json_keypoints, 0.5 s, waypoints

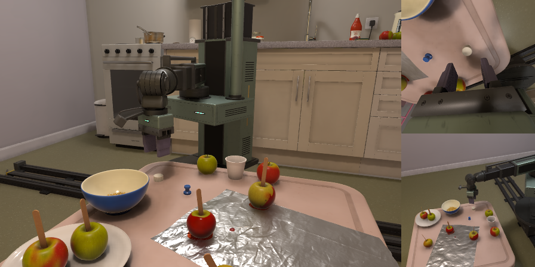R 536 340 93, 0 0 -100, 0 -100 0, 50. Base. Camera 996 957 337, -70 -67 -25, -70 72 0
{"arm": {"points": [535.9, 339.5, 213.0, 535.6, 374.6, 93.1, 535.7, 304.9, 92.9]}, "base": [0.0, 0.0, 0.000]}

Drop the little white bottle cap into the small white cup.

{"arm": {"points": [535.9, 339.6, 163.1, 535.6, 374.6, 43.2, 535.7, 304.9, 43.1]}, "base": [0.1, -0.1, 0.000]}
